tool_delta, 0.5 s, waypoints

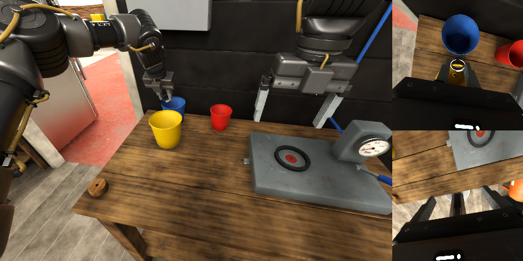R 191 195 276, 0 100 0, 98 0 -19, 110. L -129 328 621, 7 93 37, 98 -1 -18, 32. Camera 517, 0 64 77, 100 0 0

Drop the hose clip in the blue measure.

R500500500500500500500 L577501557500516500494
